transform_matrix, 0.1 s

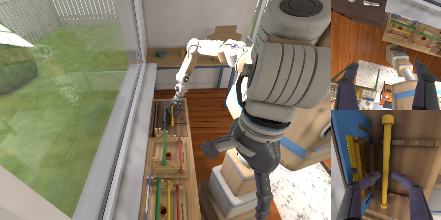R 261 -536 920, 25 -8 -97, -92 30 -26, 24, tips 0 -21 145, 0 20 146. L 389 240 1462, 0 0 -100, 0 -100 0, 126, tips 0 75 146, 0 -74 147. Base. Camera 562 361 1800, -19 -72 -67, -95 30 -4
right matrix: -0.314 -0.917 0.248 0.261 -0.950 0.302 -0.085 -0.536 0.003 -0.262 -0.965 0.920; gripper: 0.024; thumb: 0.000 -0.021 0.145; index: 0.000 0.020 0.146
left matrix: 1.000 0.000 -0.002 0.389 0.000 -1.000 0.001 0.240 -0.002 -0.001 -1.000 1.462; gripper: 0.126; thumb: 0.000 0.075 0.146; index: 0.000 -0.074 0.147
base: 0.000 0.000 0.000

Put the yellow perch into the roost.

right matrix: -0.313 -0.916 0.249 0.264 -0.950 0.302 -0.085 -0.537 0.003 -0.263 -0.965 0.910
left matrix: 1.000 0.000 -0.003 0.389 0.000 -1.000 0.000 0.240 -0.003 0.000 -1.000 1.462
